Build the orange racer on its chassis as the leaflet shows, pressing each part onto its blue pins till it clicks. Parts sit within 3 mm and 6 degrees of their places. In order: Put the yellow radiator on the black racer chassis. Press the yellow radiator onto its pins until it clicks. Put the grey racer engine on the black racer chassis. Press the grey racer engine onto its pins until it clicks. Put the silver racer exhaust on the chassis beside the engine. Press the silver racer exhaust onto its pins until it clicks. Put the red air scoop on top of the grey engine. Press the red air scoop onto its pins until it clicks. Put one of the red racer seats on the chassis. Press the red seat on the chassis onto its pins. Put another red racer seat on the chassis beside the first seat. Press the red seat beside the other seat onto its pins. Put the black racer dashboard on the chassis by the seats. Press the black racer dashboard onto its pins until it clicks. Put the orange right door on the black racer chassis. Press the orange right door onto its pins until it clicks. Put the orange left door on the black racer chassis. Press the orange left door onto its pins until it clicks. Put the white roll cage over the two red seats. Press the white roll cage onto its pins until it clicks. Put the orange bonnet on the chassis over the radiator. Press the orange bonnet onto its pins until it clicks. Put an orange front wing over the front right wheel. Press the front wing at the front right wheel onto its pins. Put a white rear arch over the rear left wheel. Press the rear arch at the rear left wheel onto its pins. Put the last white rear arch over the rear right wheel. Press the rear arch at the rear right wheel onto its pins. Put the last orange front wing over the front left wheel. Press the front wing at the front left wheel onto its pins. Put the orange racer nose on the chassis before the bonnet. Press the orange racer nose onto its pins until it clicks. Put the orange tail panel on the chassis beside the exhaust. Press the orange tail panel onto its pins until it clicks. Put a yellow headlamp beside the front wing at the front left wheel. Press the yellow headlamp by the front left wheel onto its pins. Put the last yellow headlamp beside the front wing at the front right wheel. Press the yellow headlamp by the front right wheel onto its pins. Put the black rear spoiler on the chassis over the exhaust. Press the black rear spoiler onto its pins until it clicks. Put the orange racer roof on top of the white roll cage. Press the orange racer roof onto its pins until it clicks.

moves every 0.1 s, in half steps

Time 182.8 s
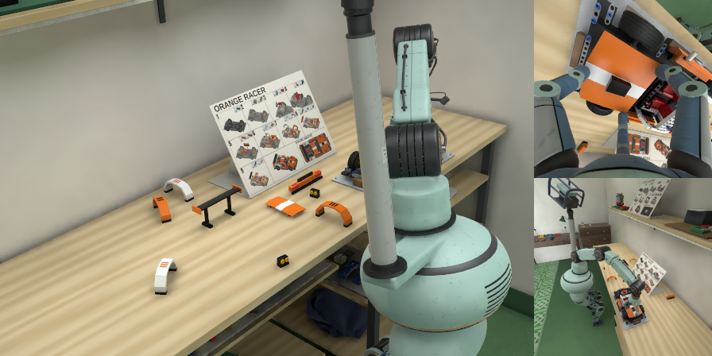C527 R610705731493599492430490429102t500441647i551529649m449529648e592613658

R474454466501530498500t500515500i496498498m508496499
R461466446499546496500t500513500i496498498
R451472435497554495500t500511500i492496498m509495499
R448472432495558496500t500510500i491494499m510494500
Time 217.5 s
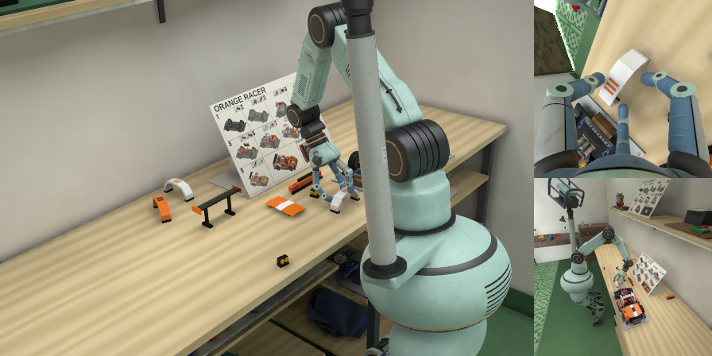C527 R545719660539585464437553557060t500462647i533519647m467519647e539593637

R484464514503500503500
R487464511507500506500t500502499i498499499m502499499
R498472501513500514500t500506498i494497498m506496498
R508480492519500522500t500501500i499500500m500499500
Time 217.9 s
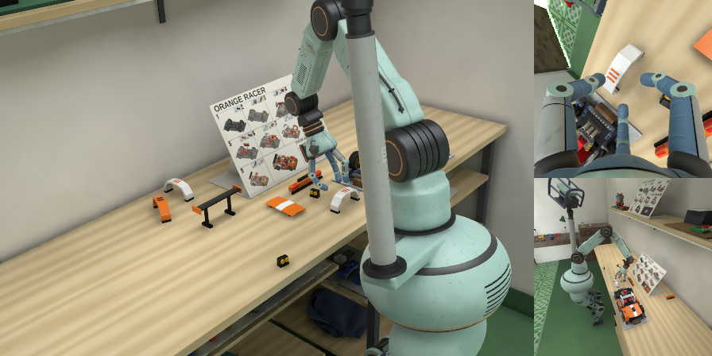C527 R542712662534589469435546560055t500464646i531518646m469518646e542586633

R514482485522500525500m499500501
R516484486522500525500t500498501i502501501m498501501
R514484485522500525500
R514486485522500525500
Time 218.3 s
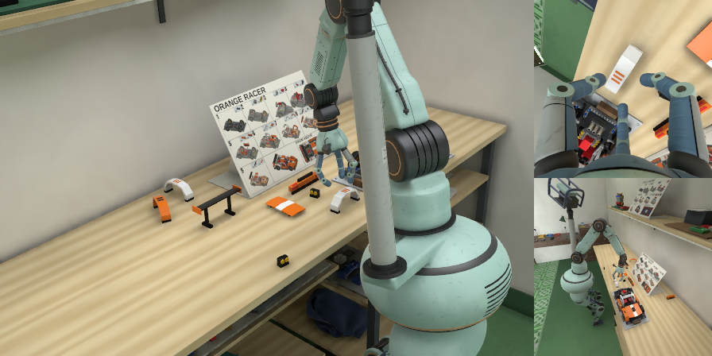C527 R545708659517597485428522566056t500464647i531518647m469518647e550574623

R511488489517500521500
R508492492512500516500
R505496497
hold
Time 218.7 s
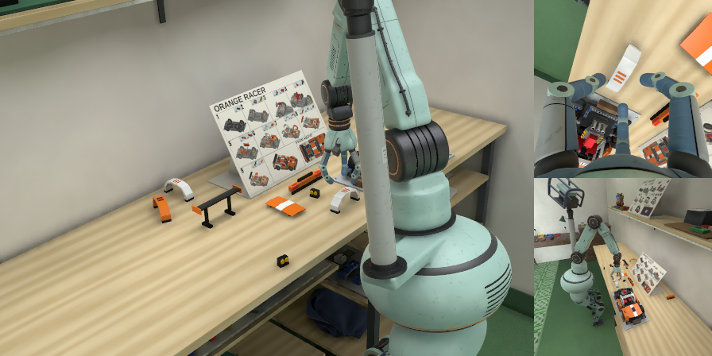C527 R547706658505600495426507567056t500464647i531518647m469518647e554569617

hold
R501522498
R502544499500502500500t500506500i495497500m505497500
R502548501t500513500i490494500m511494500
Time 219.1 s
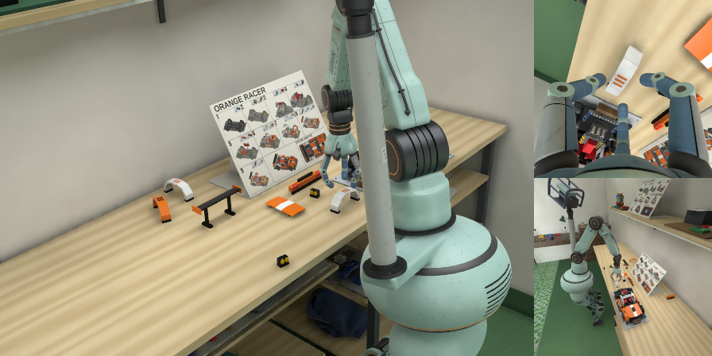C527 R547711658505600495427507568054t500465647i530517647m470517647e553572621

R500542500t500513500i490494500
R500524500t500502499i498499499m502499499
R500508500t500503498i496497498m504497498
Ri496497498
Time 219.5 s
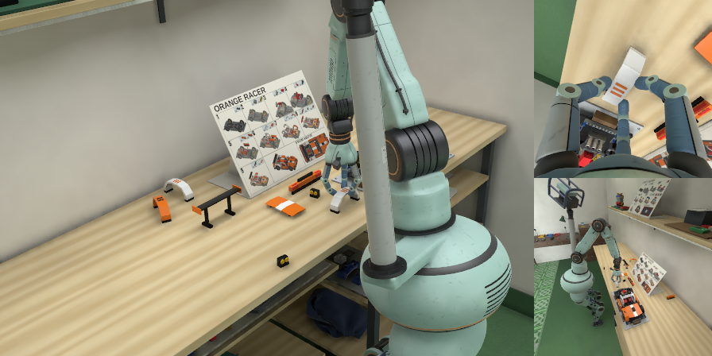C527 R547717658505600495427507568037t500473646i523514646m478514646e552575625

Rt500505499m504497499
hold
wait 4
R500498500
R500480500
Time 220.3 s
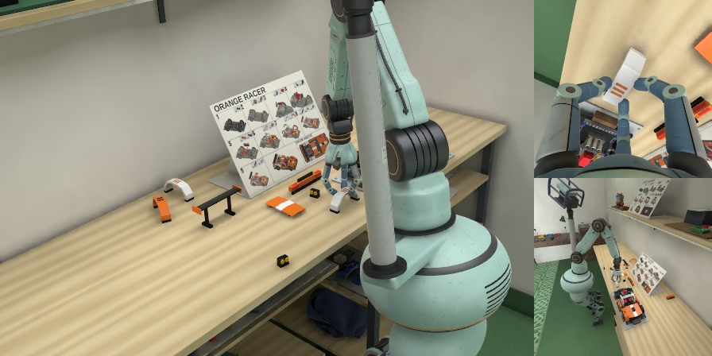C527 R547717658505600495427507568035t500474647i521514646m479514646e552575625

R500462500
R501458498
R500462500
R500476500
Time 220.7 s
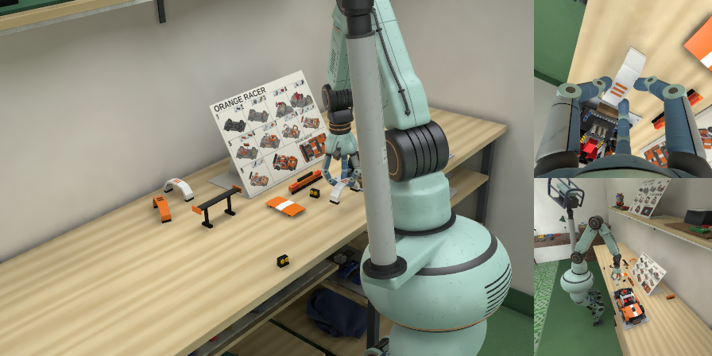C527 R547708658505600495427507568035t500474647i521514646m479513646e554570618

hold
hold
hold
R506482522
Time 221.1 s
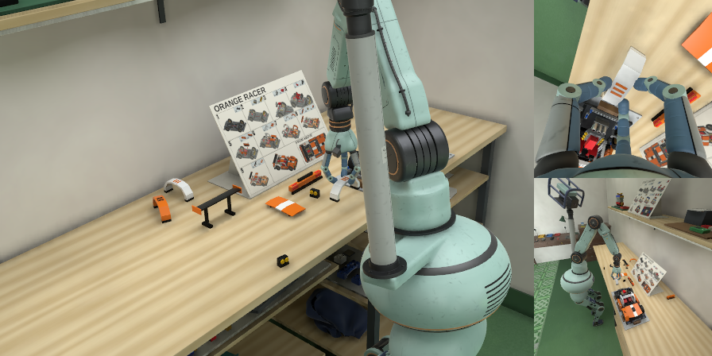C527 R547707658505600495427507568035t500474647i521514646m479513646e554569618

R513462545
R519446565
R522436581501500498500
R525436592
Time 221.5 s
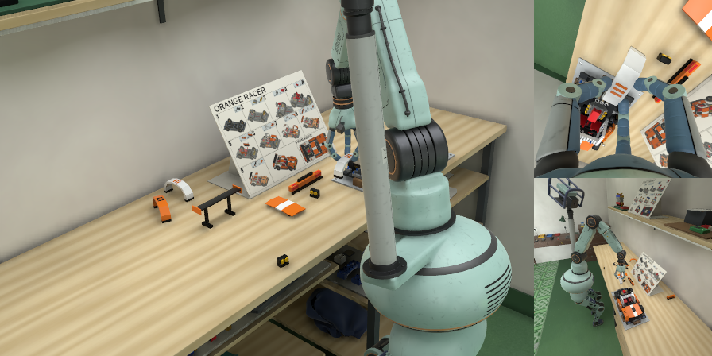C527 R552694674506600495427507568035t500474647i521514646m479513646e558568617

R528444597
R530466603501500498500
R531486608
R529502605
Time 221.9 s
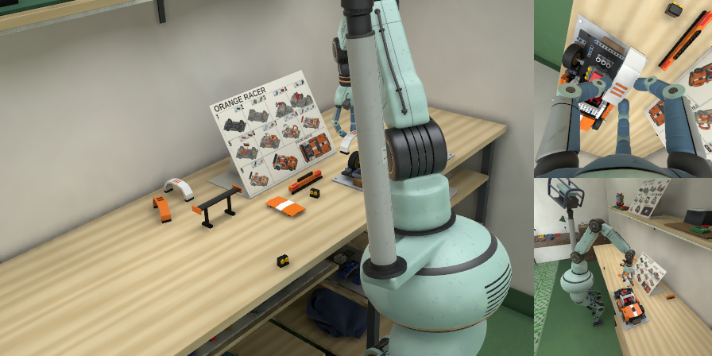C527 R558688697506600495427508568035t500474647i521514646m479513646e561574627

R527514592
R519530561
R508538531
R503526511502500499500
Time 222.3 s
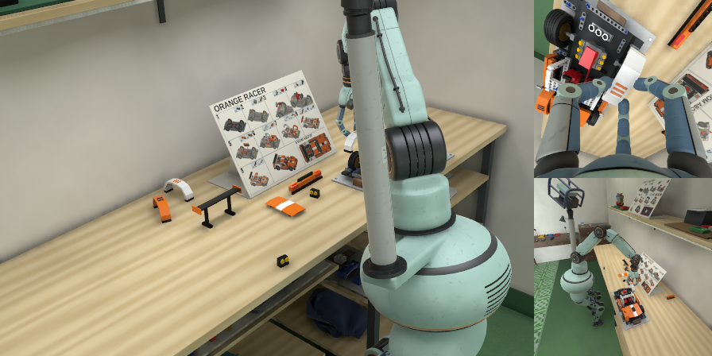C527 R562694708506600495427508568035t500474647i521514646m479513646e562583638

hold
hold
hold
R498516499
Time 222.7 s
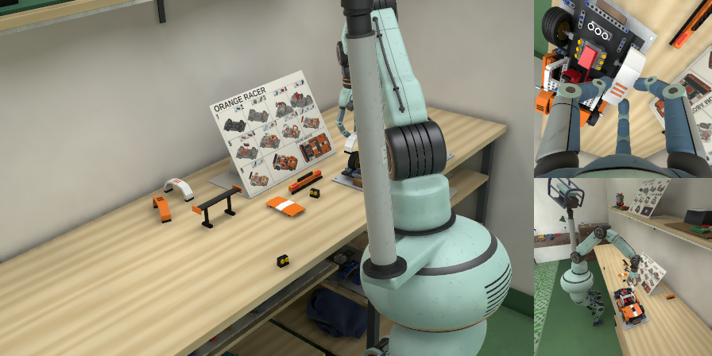C527 R562695708507600496427508568035t500474647i521514646m479513646e562584638

R498534499
R498542499
R498540499498498499500
R500532500
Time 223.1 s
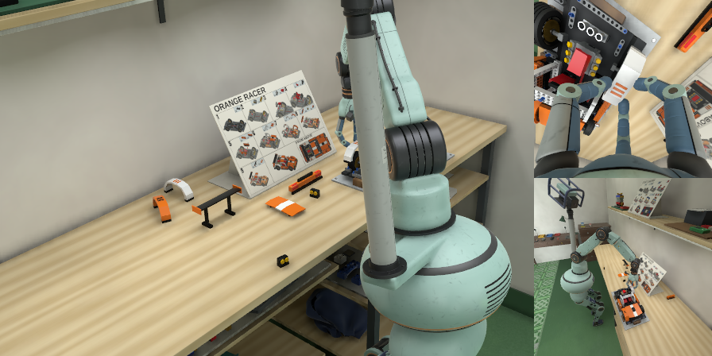C527 R561704708507600495426509567035t500474647i521514646m479513646e562587642

R500526500500500500500
R500518500
R501514498
hold
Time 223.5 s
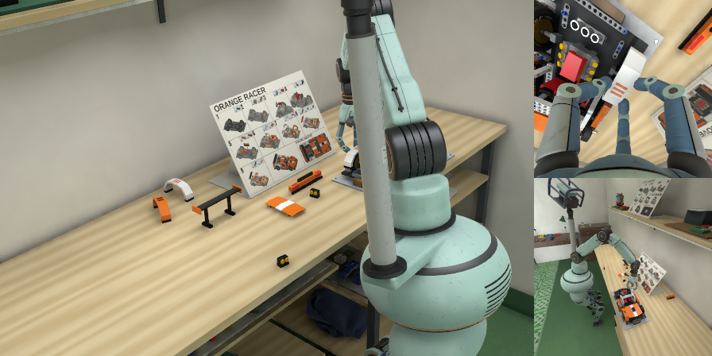C527 R562707708507600495427509567035t500474647i521514646m479513646e561590643

R500502500
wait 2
Rt500502500i499499500m501499500
Rt500501500i499500500m501500500
Rt500498500i502501500m498501500
Rt500496500i504502500m496502500
hold
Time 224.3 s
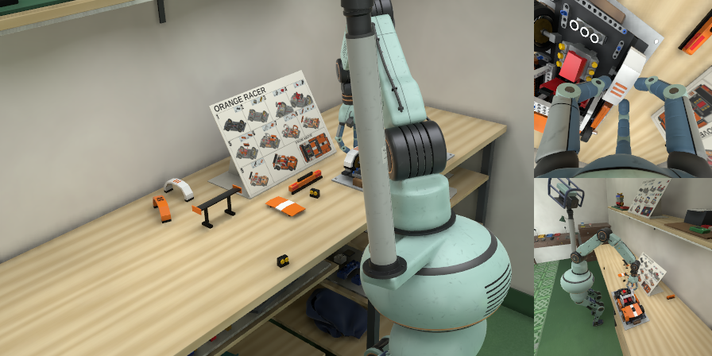C527 R562707708507600495427509567039t500471647i522515646m478515646e561590644

Rt500497500m497501500
Ri502500500m497500500
Ri502500500
Ri502500501
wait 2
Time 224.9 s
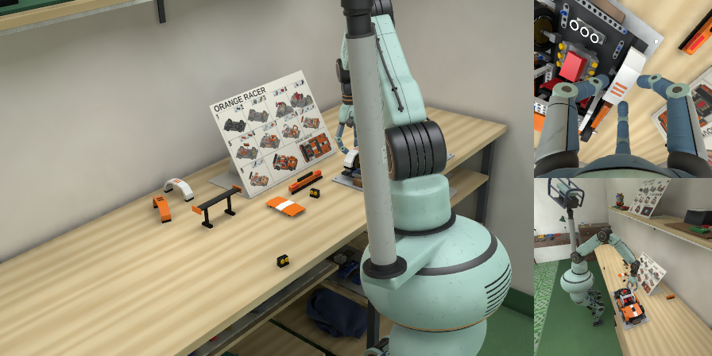C527 R562707708507600495427509567046t500469647i527516647m473515646e561590643

R500486500i501500500
R500474500
R500480500
R500492500502500501500t500506500i496497500m503498501
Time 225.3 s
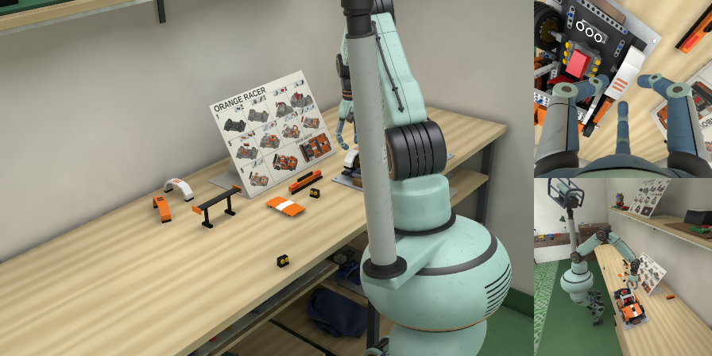C527 R562704708507600495427508567047t500469647i527516647m473515646e562588642

R500498500501500502500
R502498499501500502500t500506500i496497500m504498500
R502500499501500502500t500506500i495497500m505497500
R501500498t500506500i495498500m505497500
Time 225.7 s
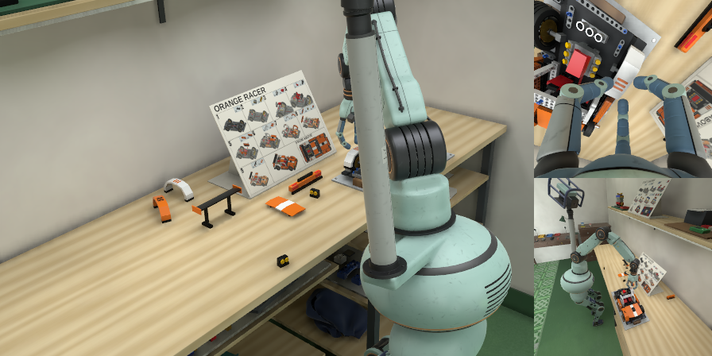C527 R562704708505600496426506567033t500477647i522512647m478513647e562587641

R501500498501500502500t500506500i495498500m505497500
Rt500506500i495497500m505497500
R502498499501500502500t500506500i495497500m505497500
Rt500506500i495497500m505497500
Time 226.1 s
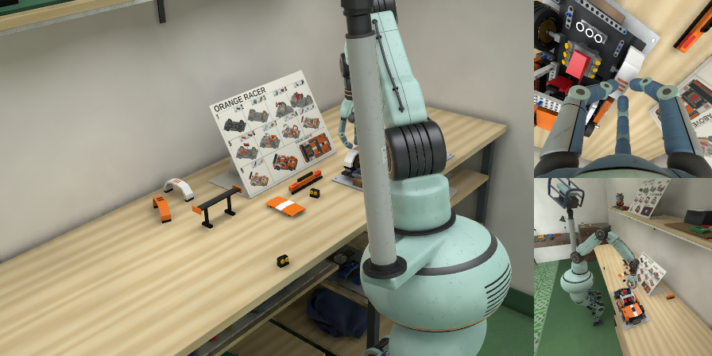C527 R562703708504600497426504567019t500485647i516509647m484509647e563586641

R502500499501500502500t500506500i495497500m505497500
Rt500506500i495497500m505497500
R500498500501500502500t500506500i495497500m505497500
R500498500t500506499i495497499m505497499
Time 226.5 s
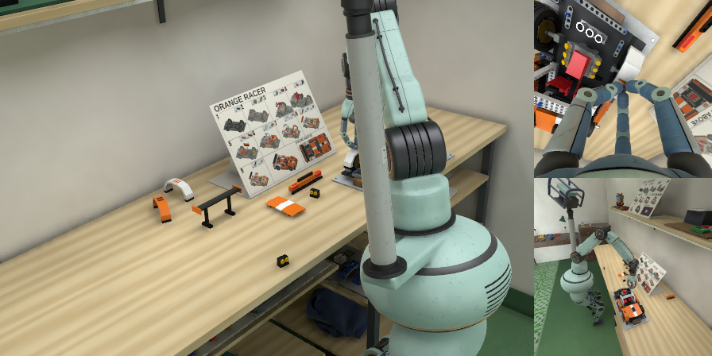C527 R562703708502600498426503568006t500492647i510506647m490506647e563586640

R502498499502500501500t500505499i495497499m506497499
R502500499501500502500i495497500m505497500
R501500498501500502500m505497500
Ri498499499m502498499
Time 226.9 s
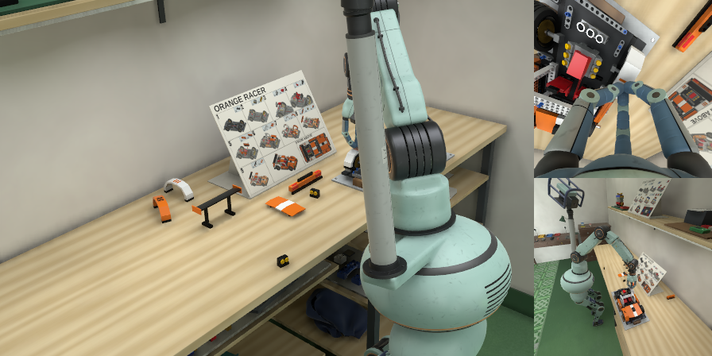C527 R563703707501600499426501568000t500494647i508505648m493505648e564585640

Rt500506497i494496496m506496496
R500500500m506496496
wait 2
R500506500
R502516501501502502500
R502522501
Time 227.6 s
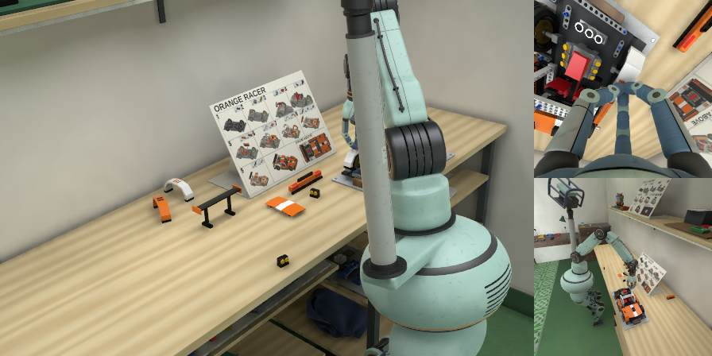C527 R563704707500600500427500568000t500494647i507504647m494504647e564585640

R502522501t500505498i495497497m505497497
R500530500t500518490i479488485m521487485
R500536500t500529479i466480468m534479467
R498536499t500536470i460476454m540476453
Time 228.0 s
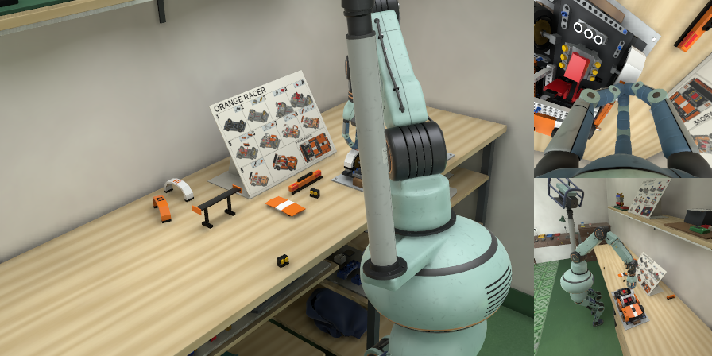C527 R563705707500600501427499568000t500496646i506504646m495504646e564586641

R498538501i461476455m539476454
Rt500534471m539476455
Rt500534472i462476456
R498538501
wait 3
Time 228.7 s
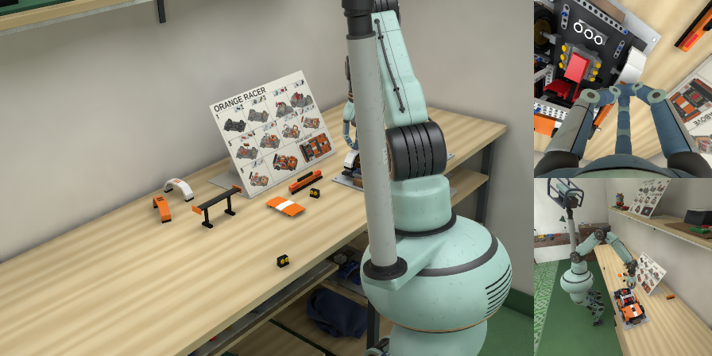C527 R563705707500600501427499568000t500497645i505504645m495505645e564586641

R499500504t500531475i464478461m536477461
R497490503496500499500t500516488i478486481m522485481
R499468504t500498498i498497497m502497497
R501448498t500491501i506502501m494502501
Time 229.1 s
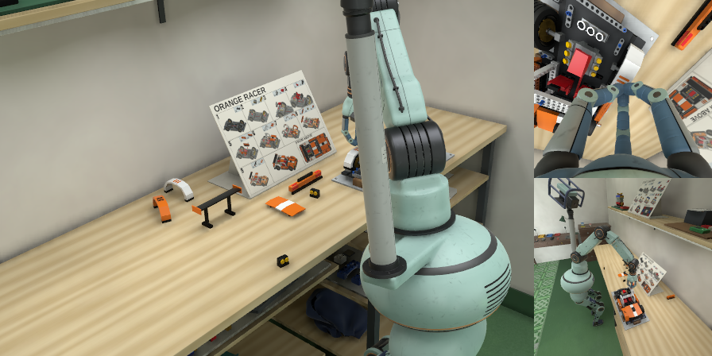C527 R563700708500600499427501568000t500493645i507504645m494504645e564585640

R501460498
hold
R499500502
hold
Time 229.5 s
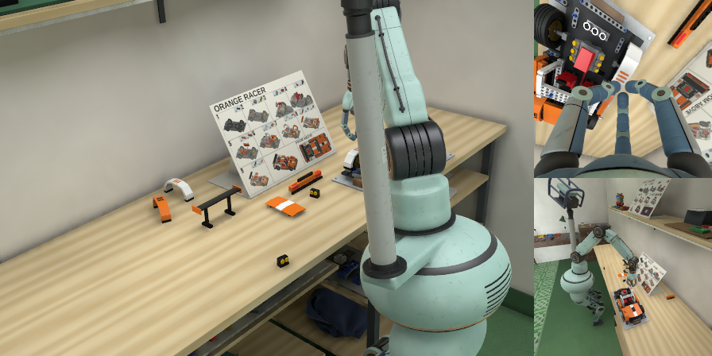C527 R563697708500600499427501568009t500487646i511506646m489506647e564582638

hold
R500500500 B505505500
B512513500
B520521500
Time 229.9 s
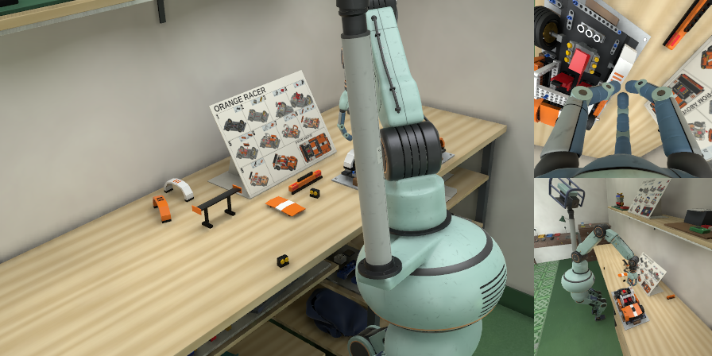C527 R558697707500600499427501568009t500487646i511506646m489506647e561582637

B525526500
B528528500
B525526500
B520520500
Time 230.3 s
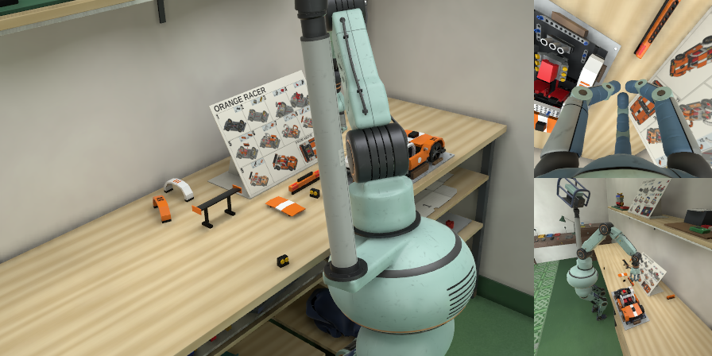C527 R541697706501600499427501568009t500487646i511506646m489506647e545582636

B512513500
hold
hold
hold
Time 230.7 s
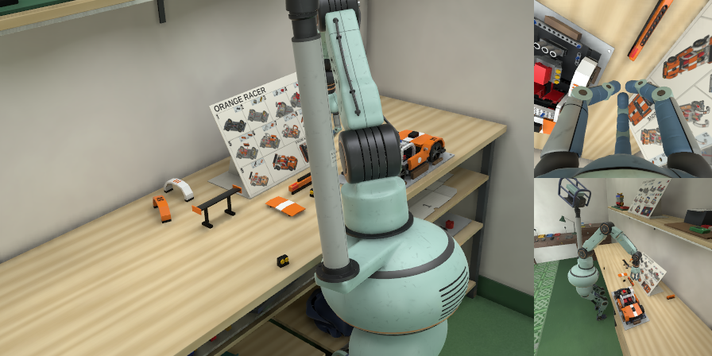C527 R539697706500600499427501568009t500487646i511506646m489506647e540582636

hold
hold
hold
hold
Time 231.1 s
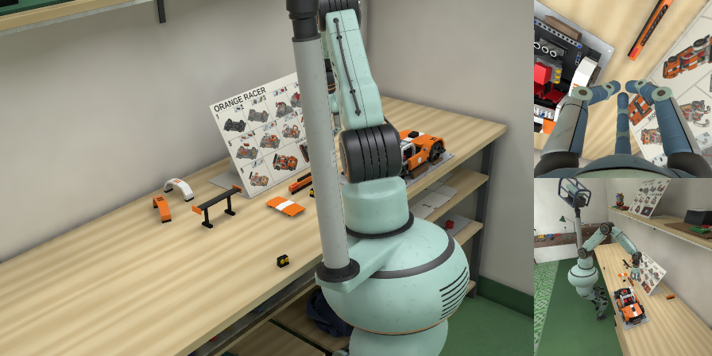C527 R539697706500600499427501568009t500487646i511506646m489506647e540582636

R486482492500502500500
R466466480500506500500t500494500i505503500m494503500
R439474465502510499500t500482500i516509500m484509500
R416492452502514499500t500478500i519511500m481511500
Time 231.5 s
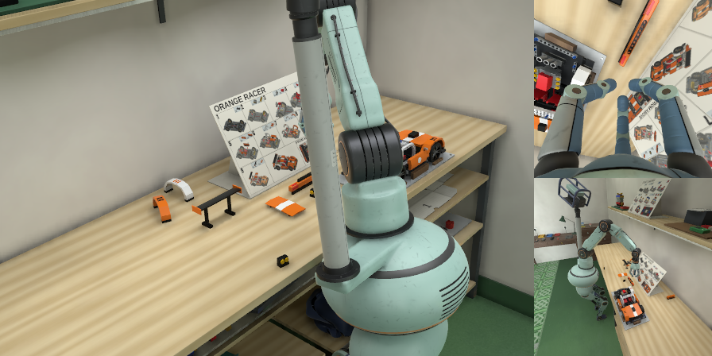C527 R529692701501600500431501572030t500476647i519511646m480511647e537578631

R401500444501516498500m485509500
R396502441501516498500
R392502440502516501500
R392502440502516501500
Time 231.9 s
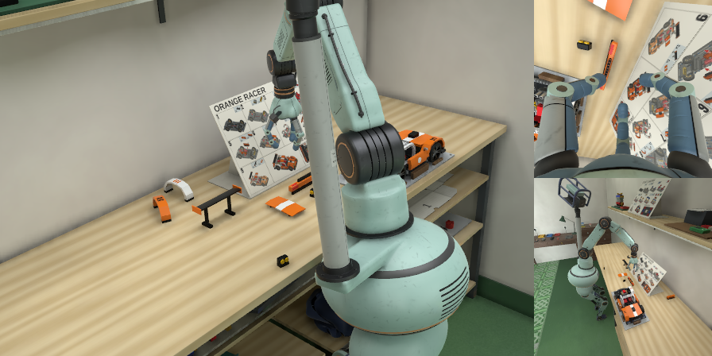C527 R506692688502600502440500580055t500464646i531517646m469518647e528575623

R394502440502518501500
R396502441502518501500
R395502442502516501500
R394502442502516501500
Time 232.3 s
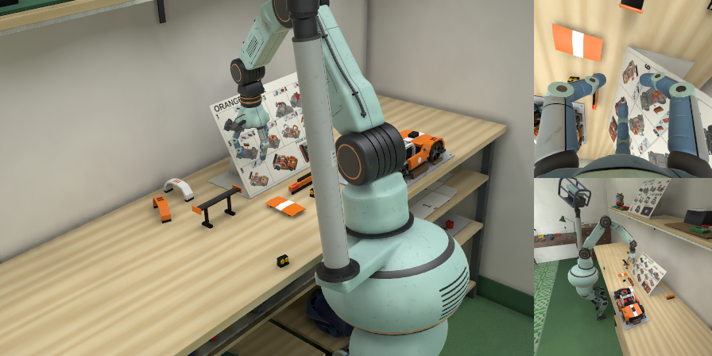C527 R485693676504600503450499587056t500464646i531518646m469518647e519574617

R394504442502518501500
R392504446502518501500
R393506458502514501500
R391512472502512501500
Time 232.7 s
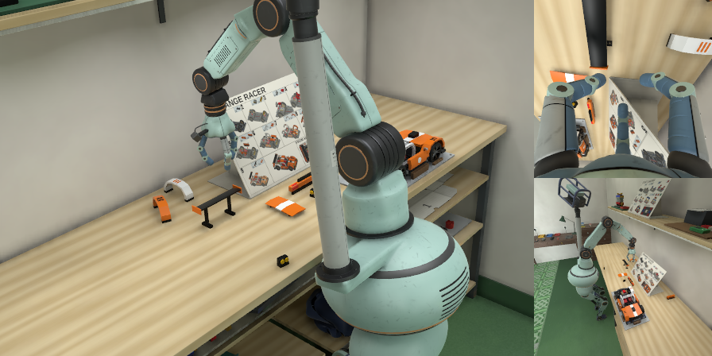C527 R458694664505600505462498592056t500464646i531518646m469518647e508578613

R394520492501512502500
R400524510501510502500
R407526529499506502500
R416528541500504500500
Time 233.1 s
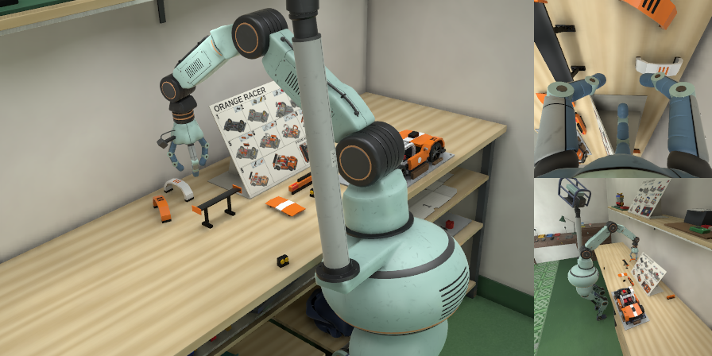C527 R437699667505600504468498595056t500464646i531518646m469518647e495591617

R426530550
R434530552501500502500
R448526546
R463518536
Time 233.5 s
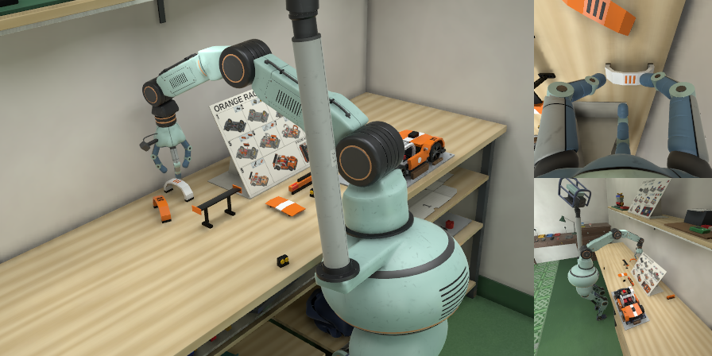C527 R424705677505600504469497595056t500464646i531518646m469518647e486610624

R480510519
R494504507
hold
hold
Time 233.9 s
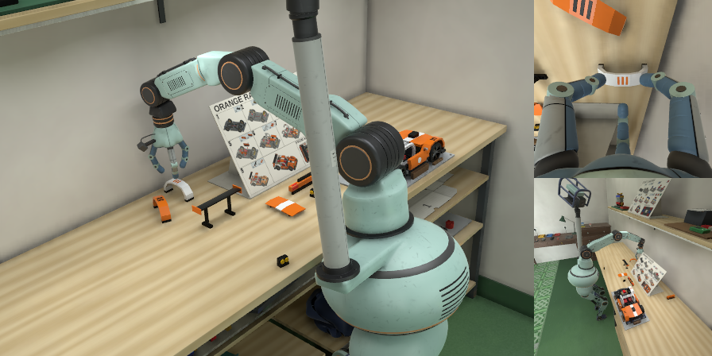C527 R422706679505600505469497595056t500464646i531518646m469518647e484615625

hold
R501522502
R503544503t500506500i495497500m505497500
R504552501t500512500i490494500m510494500
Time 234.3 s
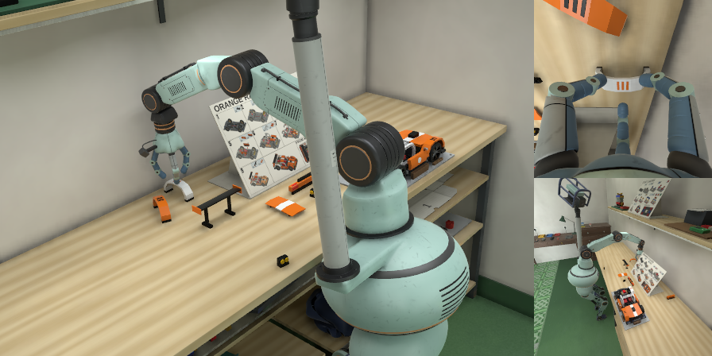C527 R423712679505600505469497595050t500467647i529516646m471517647e484617626

R500544500t500512500i490494500m510494500
R500526500t500503500i498499500m502499500
Rt500503499i495498498m505497498
hold
